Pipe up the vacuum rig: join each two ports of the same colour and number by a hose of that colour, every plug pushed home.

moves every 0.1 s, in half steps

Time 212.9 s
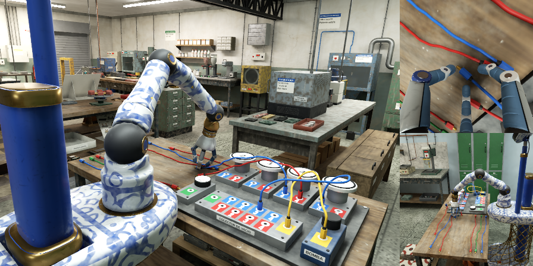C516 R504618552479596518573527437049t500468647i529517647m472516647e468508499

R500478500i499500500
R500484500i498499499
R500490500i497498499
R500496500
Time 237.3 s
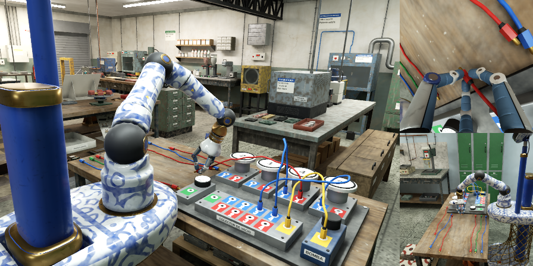C516 R503617532463592513587539470011t500486644i512506645m488506645e464511501

hold
R502490498t500510495i479492487m522492487
R507478495t500514492i474489482m527489482
R511458492t500515492i473489481m527489481e496484489
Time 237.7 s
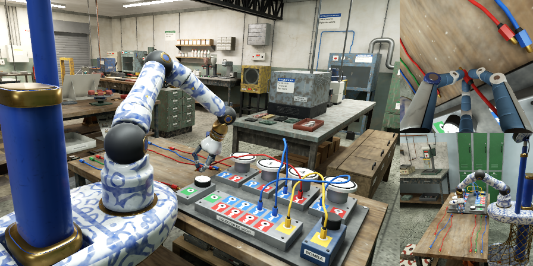C516 R504614531463592513587539470010t500487644i512506645m488506645e464510501

R516440486500498500500m527489481
R524418478498490498500
R534402467499480496500t500513493
R539396458499472496500m528489481
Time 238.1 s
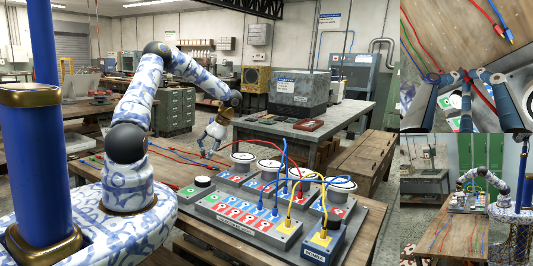C516 R510596526464593509590537479010t500488644i512506645m488506645e464503495

R543398450501466496500m528489480e512466463
R546404443504462499500e520470465
R547410435506458501500i472489480e527472462
R548418429510456500500e529470458
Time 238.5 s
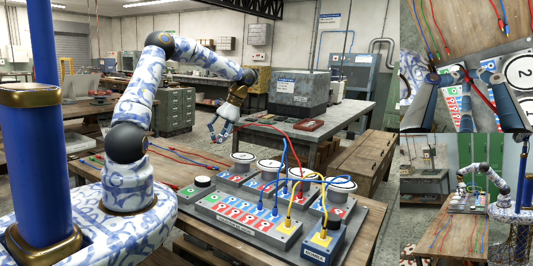C516 R520576513464593503593536506010t500488644i512506645m488507645e467495486

R547428425514456498500e528472454
R545436420516458499500
R544444416519458497500
R541450411523460494500t500512494i471490480
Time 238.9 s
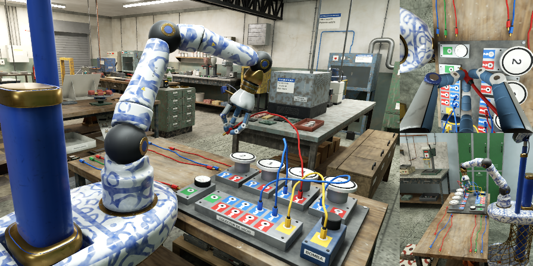C516 R529563496465594505587530539010t500488644i512506645m488507645e473489475

R540456407526462490500m529489479
R538464403527462486500
R536470403527464484500t500511493
R532476402529466482500
